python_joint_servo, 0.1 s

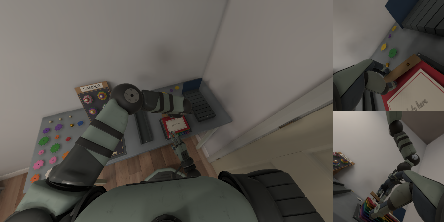R joints -11 36 105 114 -62 -24 -161, 318 -58 81, 84 39 -36, 38 3 92, 81, tips 13 -11 103, 20 89 104, 5 90 105, -8 33 55. L joints 99 -21 54 75 68 12 23, 484 -71 55, -8 1 -100, -96 -27 7, 7, tips 13 -28 104, 20 -47 105, 5 -50 104, -9 -34 52. Torso joints 765. Base. Head -6 57. Camera 122 -9 684, 53 -5 -84, -10 -99 0
right.servo_j([-0.196, 0.631, 1.829, 1.989, -1.082, -0.424, -2.816])
right.gripper.move(0.081)
right.move_thumb(0.013, -0.011, 0.103)
right.move_index(0.020, 0.089, 0.104)
right.move_middle(0.005, 0.090, 0.105)
right.move_ring(-0.008, 0.033, 0.055)
left.servo_j([1.729, -0.365, 0.941, 1.311, 1.193, 0.210, 0.408])
left.gripper.move(0.007)
left.move_thumb(0.013, -0.028, 0.104)
left.move_index(0.020, -0.047, 0.105)
left.move_middle(0.005, -0.050, 0.104)
left.move_ring(-0.009, -0.034, 0.052)
torso.move(0.765)
base.move(0.000, 0.000, 0.000)
head.move(-0.101, 1.002)

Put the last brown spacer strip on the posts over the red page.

right.move_index(0.019, 0.089, 0.105)
left.servo_j([1.722, -0.391, 0.936, 1.280, 1.218, 0.193, 0.416])
left.move_thumb(0.014, -0.029, 0.104)
left.move_index(0.020, -0.046, 0.104)
